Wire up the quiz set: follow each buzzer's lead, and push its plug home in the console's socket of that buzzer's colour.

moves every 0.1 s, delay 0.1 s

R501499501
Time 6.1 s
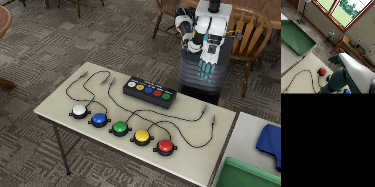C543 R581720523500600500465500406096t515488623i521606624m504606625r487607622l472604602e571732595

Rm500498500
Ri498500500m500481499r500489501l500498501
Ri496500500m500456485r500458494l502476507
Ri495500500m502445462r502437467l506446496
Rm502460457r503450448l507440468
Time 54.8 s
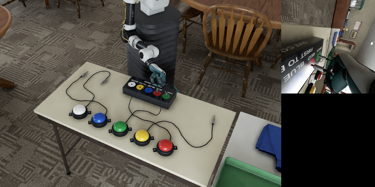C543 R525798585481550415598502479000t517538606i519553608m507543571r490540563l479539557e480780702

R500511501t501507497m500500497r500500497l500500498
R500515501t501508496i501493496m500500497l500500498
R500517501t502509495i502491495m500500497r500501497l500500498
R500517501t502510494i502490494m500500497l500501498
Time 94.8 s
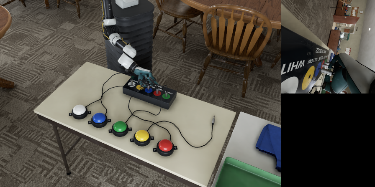C543 R513805593526553420596497529011t517529606i517565607m506544568r490540560l478540553e449771697

R501479498t501503499i501497499m500499504r500500504l501499505
R500480498t500502500i500497500m500500503r500500503l501499504
R501487500t500504499i500496499m500501500r500501500l500500501
Rt500500501i500501501m500500501r500500501
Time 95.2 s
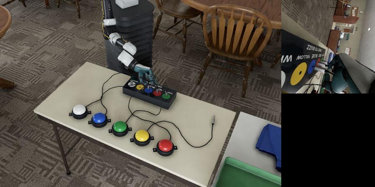C543 R513798592526553420596497529007t518531606i518563607m506543573r490540565l479539559e449771697

R501497501t500503499i500496499m500500499r500500499l500500499
Rt500502501i500496501m500500501r500500501l501500500
R500498501t500503500
Rt500503501i501496501l500500501
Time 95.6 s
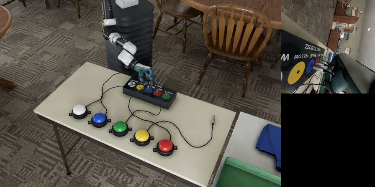C543 R513798592526553420596497529003t518534606i518560608m506543573r490540566l479539559e449770696

Ri501495500
Rt500502500i501495500
Rt500502500i500495500
Rt500503500i501495499
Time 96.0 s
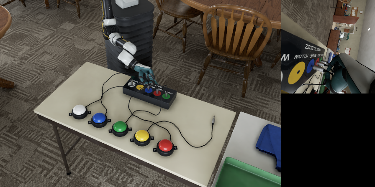C543 R513798592526553420596497529000t518537607i519555608m506544574r490540566l478539560e449770696

Ri500499499
Rt500505499i500500499
Rt500505499
Rt500505499
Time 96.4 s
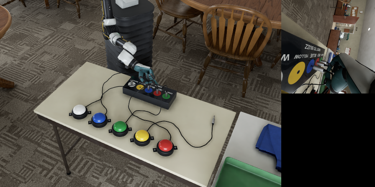C543 R513798592526553420596497529000t518539607i519555609m506544574r490540566l478539560e449770696

Rt500505499
Rt500503498i500496498r500500499
Rt501506496i501493496m500500497r500500497l501500497
Ri501492496
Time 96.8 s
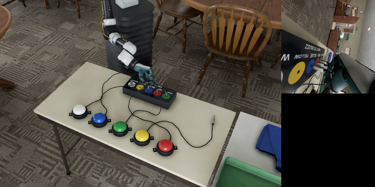C543 R513798592526553420596497529000t517540607i518555609m506544574r490540566l478539560e449770696

R500502501m500500497r500500497
R500507501m500500497r500500497l501500497
R500511502t501507496m500500497r500500497
R500514502t502508495i502492495m500500497r500500497
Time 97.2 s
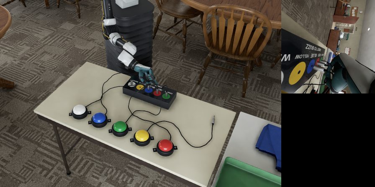C543 R513799592526553419596497529000t517540607i519554608m506544570r490540562l479539556e449770696

R500517502t502509495i502491495m500500497r500500497l500500498
R500519502t502510494i502490494m500500497l500500498
R500517501t502511494i502489494m500500497r500501497l500501498
R499518502t502512493i501488493m500500497
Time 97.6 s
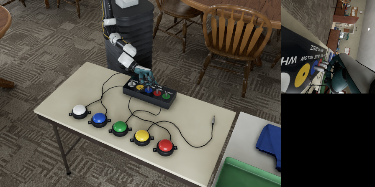C543 R513802592526552419596496529000t516541605i520554607m507544566r490540559l479539553e450770696

R499517502l500501499
Rt505512495m500501498r500501499l500501499
hold
R499515502
